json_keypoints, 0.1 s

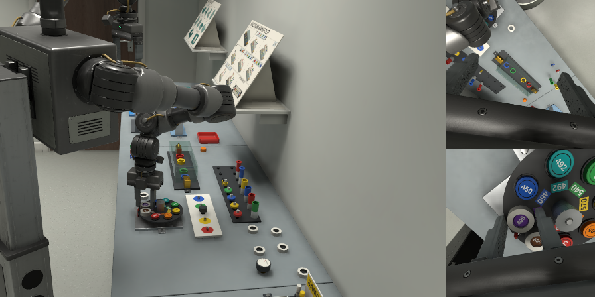R 279 -95 49, 1 0 -100, 56 -83 0, 40. L 313 52 504, 0 0 -100, 0 100 0, 110. Base. Camera -480 -1149 808, 67 63 -39, 70 -71 7
{"right": {"points": [277.9, -95.9, 169.3, 262.1, -70.7, 49.3, 295.2, -120.2, 49.3]}, "left": {"points": [313.0, 52.3, 623.6, 313.0, 117.2, 503.6, 313.0, -12.8, 503.7]}, "base": [0.0, 0.0, 0.000]}

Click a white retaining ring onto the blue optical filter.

{"right": {"points": [277.2, -95.6, 168.5, 258.8, -66.8, 48.5, 297.0, -123.8, 48.5]}, "left": {"points": [313.0, 52.2, 623.2, 312.9, 117.2, 503.2, 312.9, -12.8, 503.3]}}
